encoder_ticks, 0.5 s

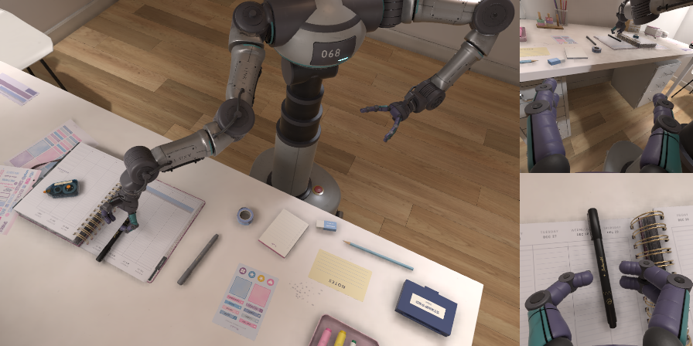R joints 63 17 -97 64 -49 57 -128, 333 -581 41, 27 -53 -80, -72 -66 19, 21, tips 0 -17 84, 8 16 84, -8 16 84. L joints 111 56 17 127 58 -41 -84, 246 90 104, 21 -97 -16, -97 -22 9, 83, tips 0 50 96, 8 -49 97, -8 -49 97. Torso joints 250. Camera 809 -414 825, -55 19 -81, 29 96 3
2769,2238,941,2778,1488,2693,592,21,0,-17,84,8,16,84,-8,16,84,3313,2689,2238,3491,2709,1585,1094,83,0,50,96,8,-49,97,-8,-49,97,250

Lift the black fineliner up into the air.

2725,2260,967,2692,1499,2624,627,21,0,-17,84,8,15,85,-8,15,85,3312,2689,2239,3491,2710,1585,1093,83,0,50,96,8,-49,97,-8,-49,97,250
